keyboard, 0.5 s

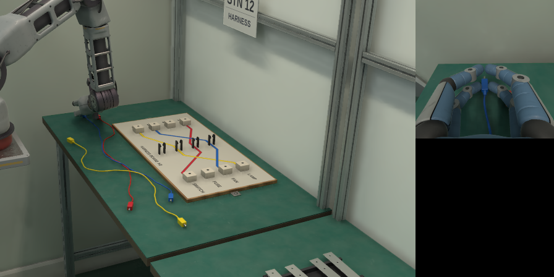R -423 777 2070, -43 44 79, 88 0 48, 1, tips 18 -8 146, 18 8 145, -18 13 147, -18 -14 147. Base. Camera 817, 1 39 92, 100 -4 0

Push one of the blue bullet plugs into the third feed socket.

> d16 r35 s5 k5 e1 l13 z6 thumb 0 -1 1 index 0 0 1 middle 0 -2 -1 ring 0 2 -1
